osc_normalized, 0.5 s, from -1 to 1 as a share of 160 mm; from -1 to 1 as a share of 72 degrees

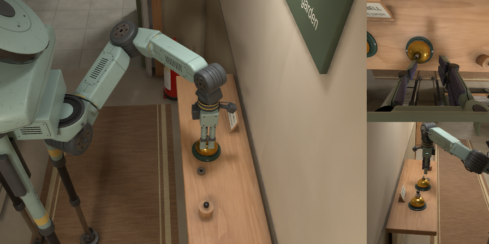R 649 4 108, 0 0 -100, 3 -100 0, 50. Camera 522 -790 1049, 5 67 -74, 100 -6 1

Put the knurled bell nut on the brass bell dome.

[-0.096, -0.330, -0.229, 0.002, 0.000, 0.361, 0.16]
